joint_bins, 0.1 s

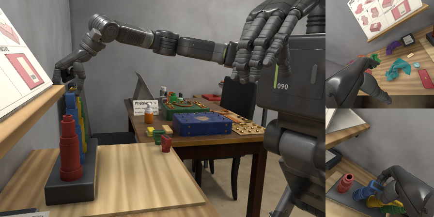R joints 103 46 -96 67 71 -69 46, 645 -381 305, 1 0 -100, 93 -37 1, 22, tips 14 26 124, 23 63 125, 5 63 124, -10 43 56, -22 42 51. L joints 99 41 -64 110 71 -102 61, 468 160 405, 0 0 -100, -100 0 0, 96, tips 15 12 123, 21 -106 124, 4 -106 125, -13 -107 122, -28 -104 102. Torso joints 334. Base. Camera 821 406 434, -54 -81 -22, -84 55 2

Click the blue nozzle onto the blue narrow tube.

128 128 128 128 128 128 128 62 128 127 128 128 129 128 128 129 128 128 128 128 128 128 128 128 128 128 128 128 128 128 255 128 128 128 128 128 128 128 128 128 128 128 128 128 128 128 128 128 128 128
